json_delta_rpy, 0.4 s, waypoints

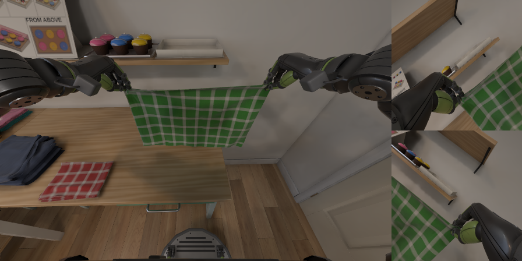R 484 -223 1238, 51 15 -85, 81 24 53, 0, tips 17 42 124, 22 50 126, 8 48 125, -12 47 122, -27 49 109. L 472 221 1236, 53 -10 -84, -83 17 -54, 0, tips 16 -47 122, 27 -54 126, 4 -52 125, -12 -47 122, -27 -49 109. Base. Head 0 46. Camera 103 0 1430, 70 0 -72, 0 -100 0

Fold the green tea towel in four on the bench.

{"right": {"position": {"x": 0.3, "y": -2.1, "z": 0.0}, "rotation": {"roll": -0.2, "pitch": -0.2, "yaw": 0.0}, "thumb": {"thumb_x": 2.6, "thumb_y": 32.7, "thumb_z": -18.1}, "index": {"index_x": -3.9, "index_y": -20.7, "index_z": -10.0}, "middle": {"middle_x": -2.1, "middle_y": -9.5, "middle_z": -4.8}, "ring": {"ring_x": 0.0, "ring_y": 0.6, "ring_z": 0.0}, "little": {"little_x": 0.1, "little_y": 0.0, "little_z": 0.0}}, "left": {"position": {"x": -0.2, "y": 1.4, "z": 0.0}, "thumb": {"thumb_x": 3.1, "thumb_y": -24.6, "thumb_z": -13.8}, "index": {"index_x": -7.5, "index_y": 17.9, "index_z": -8.1}, "middle": {"middle_x": 1.1, "middle_y": 7.3, "middle_z": -4.1}, "ring": {"ring_x": 0.0, "ring_y": 0.1, "ring_z": 0.0}, "little": {"little_x": 0.0, "little_y": 0.1, "little_z": 0.0}}, "base": {"forward": 0.3, "left": -0.2, "turn_left": 0.0}}
